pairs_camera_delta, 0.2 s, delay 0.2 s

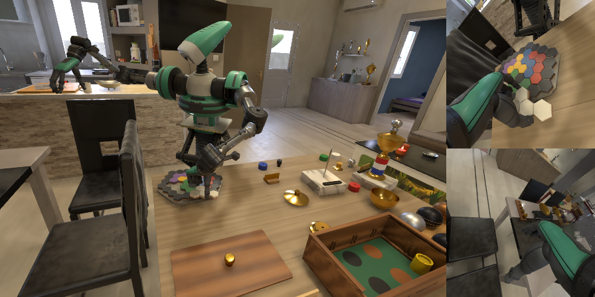R -684 -270 948, -5 91 41, -34 37 -86, 96, tips 15 -12 123, 21 106 124, 4 106 125, -13 107 122, -28 104 102. L -83 160 814, -5 91 41, 49 38 -78, 45, tips 16 -5 125, 15 -86 126, 7 -45 62, -10 -43 56, -22 -42 50. Base. Camera 551, 5 -91 -41

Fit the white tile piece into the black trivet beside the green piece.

R: position x=+0 y=+0 z=+0 rotation rx=-0.1 ry=+0.0 rz=+0.0 thumb thumb_x=+0 thumb_y=+0 thumb_z=+0 | L: position x=-91 y=-29 z=+56 rotation rx=-1.3 ry=+30.4 rz=+13.4 grip=-15 thumb thumb_x=+1 thumb_y=-17 thumb_z=+0 index index_x=+1 index_y=+16 index_z=-1 middle middle_x=+0 middle_y=+0 middle_z=+0 ring ring_x=+0 ring_y=+1 ring_z=+0 little little_x=+0 little_y=+0 little_z=+0 | base forward=+0 left=+0 turn_left=+0.0
